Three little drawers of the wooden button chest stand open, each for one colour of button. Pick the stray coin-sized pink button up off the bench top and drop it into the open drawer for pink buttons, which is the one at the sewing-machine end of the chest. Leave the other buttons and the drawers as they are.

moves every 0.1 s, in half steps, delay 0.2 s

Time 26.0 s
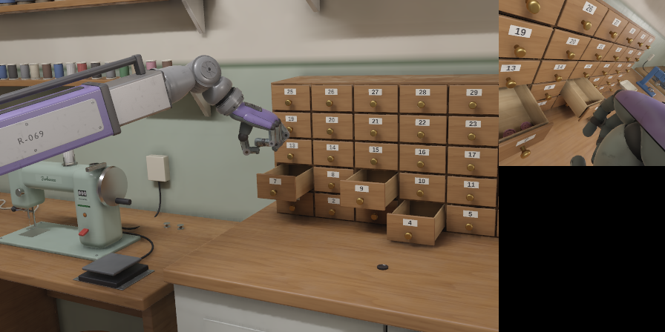C513 R506570576508598516600491502010t517527604i517568606m506536587r492532578l482533570e454528549

hold
hold
hold
R500498497
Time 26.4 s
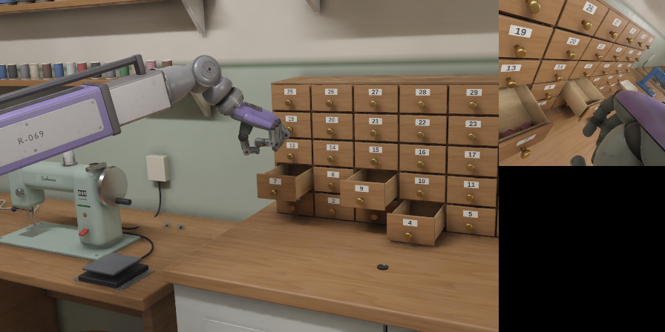C513 R506570576508598515600491502010t517527604i517568606m506536587r492532578l482533570e454528550

hold
hold
hold
hold
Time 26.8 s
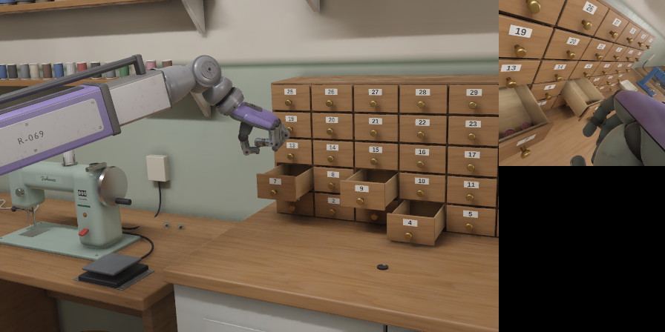C513 R506570576508598515600491502010t517527604i517568606m506536587r492532578l482533570e454528550

done
